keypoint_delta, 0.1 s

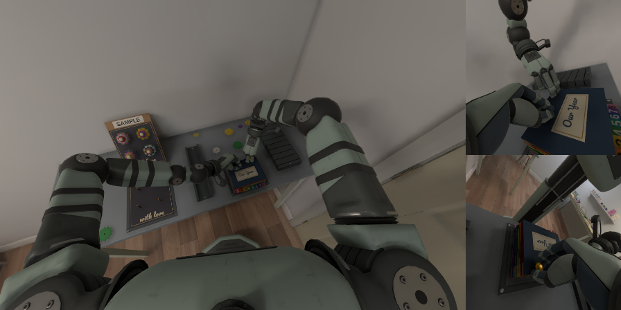R 84 622 380, 0 100 0, -38 0 -92, 11, tips 12 27 104, 20 49 105, 5 51 105, -8 36 47. L 25 621 335, 58 81 4, -36 31 -88, 0, tips 13 -35 104, 20 -42 105, 5 -41 104, -9 -35 51. Base. Head -6 57. Camera 684, 0 84 54, 100 0 0

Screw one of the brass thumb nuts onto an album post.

R500502499501501489500501513t502515495i499492497m500493496r500500500 L499505500497503494501501502t500497499i499502499m500501500r500500500
